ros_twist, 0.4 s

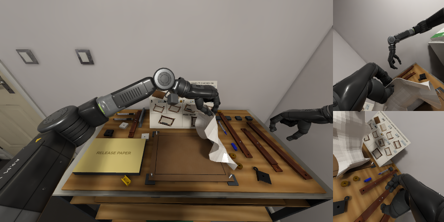R 454 -480 185, 0 0 -100, 90 44 0, 40, tips 15 19 125, 24 74 126, 6 74 125, -10 40 66, -22 39 60. L 474 -179 279, 0 -50 -87, 1 87 -50, 0, tips 15 -35 123, 23 -46 123, 6 -44 123, -10 -43 56, -22 -41 51. Base. Head 0 30. Camera 136 -3 530, 81 0 -59, 0 -100 0

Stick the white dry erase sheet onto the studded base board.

right_twist: {linear: {x: 0.000, y: 0.000, z: 0.000}, angular: {x: 0.00, y: 0.00, z: 0.00}}
right_gripper: {position: 0.040}
right_thumb: {thumb_x: 0.000, thumb_y: 0.000, thumb_z: 0.000}
right_index: {index_x: 0.000, index_y: 0.000, index_z: 0.000}
right_middle: {middle_x: 0.000, middle_y: 0.000, middle_z: 0.000}
right_ring: {ring_x: 0.000, ring_y: 0.000, ring_z: 0.000}
right_little: {little_x: 0.000, little_y: 0.000, little_z: 0.000}
left_twist: {linear: {x: 0.007, y: -0.001, z: 0.000}, angular: {x: 0.01, y: 0.00, z: -0.15}}
left_gripper: {position: 0.000}
left_thumb: {thumb_x: 0.000, thumb_y: 0.000, thumb_z: 0.000}
left_index: {index_x: 0.000, index_y: 0.000, index_z: 0.000}
left_middle: {middle_x: 0.000, middle_y: 0.000, middle_z: 0.000}
left_ring: {ring_x: 0.000, ring_y: 0.000, ring_z: 0.000}
left_little: {little_x: 0.000, little_y: 0.000, little_z: 0.000}
cmd_vel: {linear: {x: 0.000, y: 0.000}, angular: {z: 0.000}}
head: {pan: 0.00, tilt: 0.00}
